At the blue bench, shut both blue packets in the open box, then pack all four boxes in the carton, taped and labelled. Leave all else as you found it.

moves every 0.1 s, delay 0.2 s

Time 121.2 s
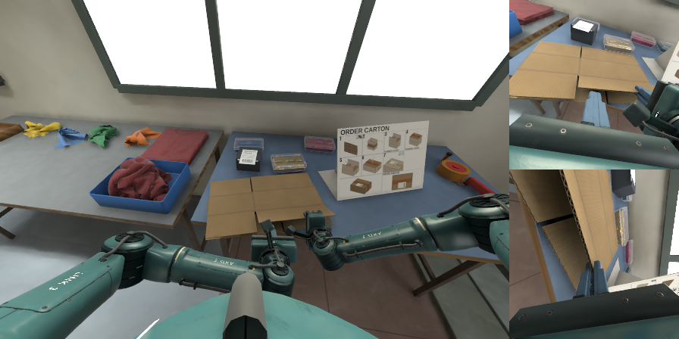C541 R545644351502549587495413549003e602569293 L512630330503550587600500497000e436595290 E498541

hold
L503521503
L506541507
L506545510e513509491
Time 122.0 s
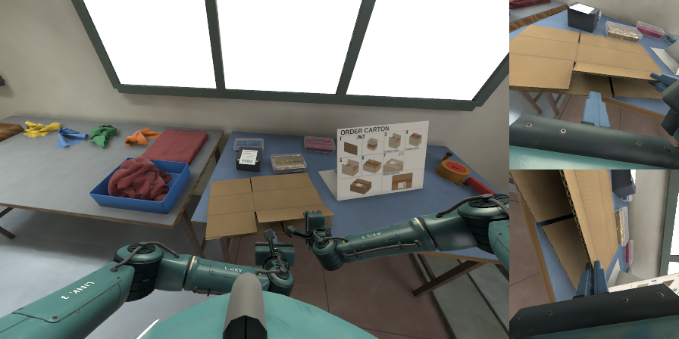C541 R545644351502549587495413549003e602569293 L514649335502550587600500497000e440599286 E498541

L497503526
L498507516
L499510506
L500508500
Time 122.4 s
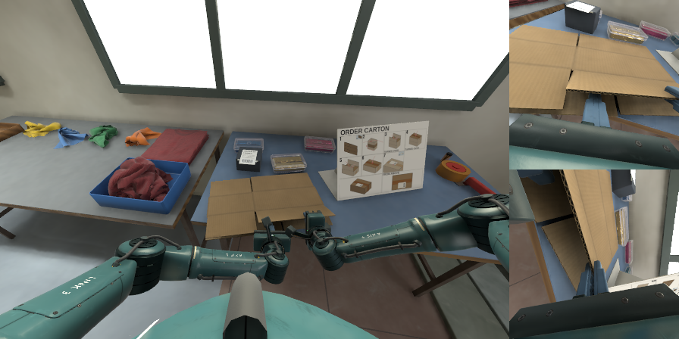C541 R545644351502549587495413549003e602569293 L513651347503550587600500497000e442597288 E498541

hold
hold
hold
L499505499
L499507500
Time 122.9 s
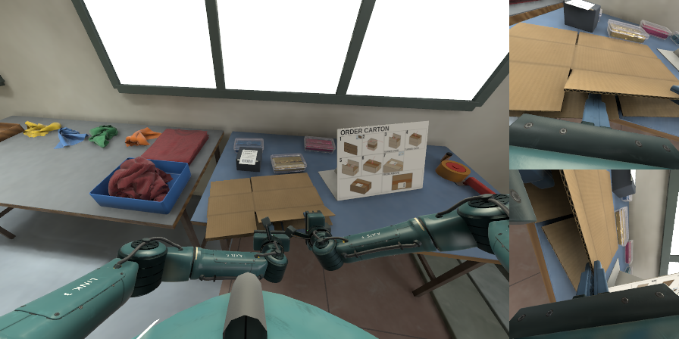C541 R545644351502549587495413549003e602569293 L513653348503549587600500496000e443597288 E498541

L499507499
hold
hold
hold
R498482499500500500500
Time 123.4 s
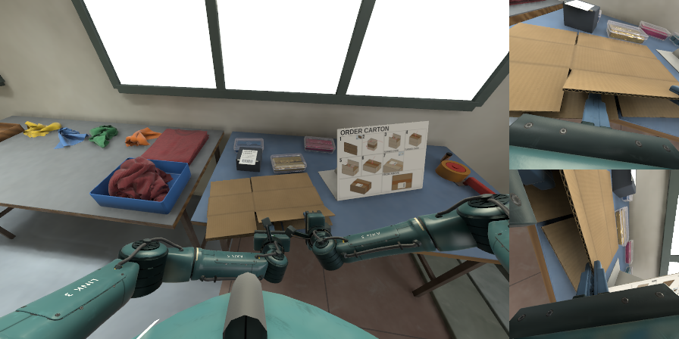C541 R545644351502549587495413549003e602569293 L513653348503548587600500496000e443598288 E498541

R494464499
R489459499500500500500
R486461499501500500500e501483506
R481461498e496484509
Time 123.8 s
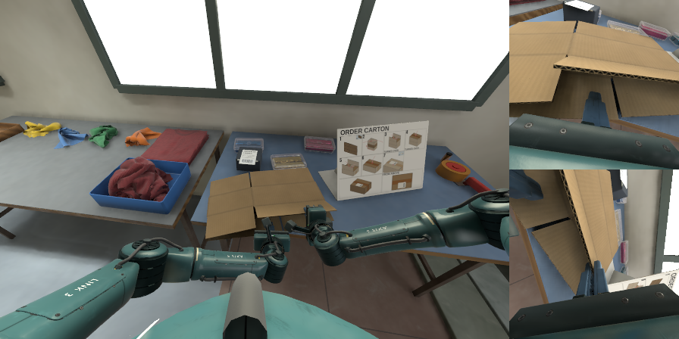C541 R544634351502548587495413548003e604566293 L513653348503548588600500496000e443598288 E498541

R477463498501499500500e491486511
R474466498
R471468498
R468471498
